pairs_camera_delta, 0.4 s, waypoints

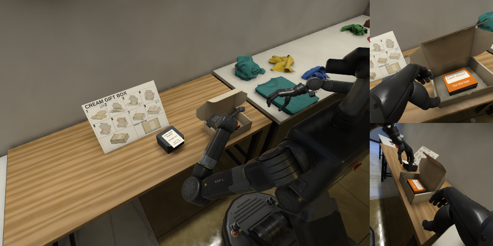R 518 -93 1159, -31 76 58, -92 -40 4, 50, tips 15 14 124, 21 79 126, 4 79 125, -13 80 122, -27 83 109. L 187 16 1076, 30 44 85, 58 62 -53, 50, tips 15 -15 124, 21 -81 126, 4 -79 125, -13 -81 121, -27 -78 109. Base. Camera 943, -4 -69 -72

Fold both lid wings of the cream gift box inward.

R: position x=-24 y=-16 z=+6 rotation rx=-8.1 ry=+5.5 rz=+25.0 grip=-10 thumb thumb_x=+0 thumb_y=+5 thumb_z=+0 index index_x=+0 index_y=-6 index_z=+0 middle middle_x=+0 middle_y=-5 middle_z=+0 ring ring_x=+0 ring_y=-7 ring_z=+0 little little_x=+0 little_y=-8 little_z=+0 | L: position x=-84 y=-4 z=-17 rotation rx=+11.2 ry=+6.7 rz=-11.7 grip=-11 thumb thumb_x=+0 thumb_y=-5 thumb_z=+0 index index_x=+0 index_y=+6 index_z=+0 middle middle_x=+0 middle_y=+5 middle_z=+0 ring ring_x=+0 ring_y=+8 ring_z=+0 little little_x=+0 little_y=+3 little_z=+0 | base forward=+0 left=+0 turn_left=+0.0
